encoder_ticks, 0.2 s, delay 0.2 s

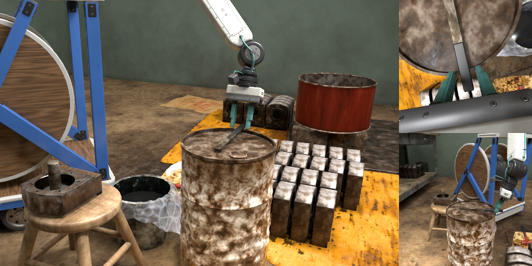R joints 46 94 48 -29 43 114, 682 -608 432, -25 -23 -94, -67 74 0, 40. Camera 68 -1653 807, 39 86 -32, 91 -41 2
2575,3112,2591,1713,2539,3348,40

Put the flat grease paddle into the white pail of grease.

2576,3115,2587,1713,2539,3348,0
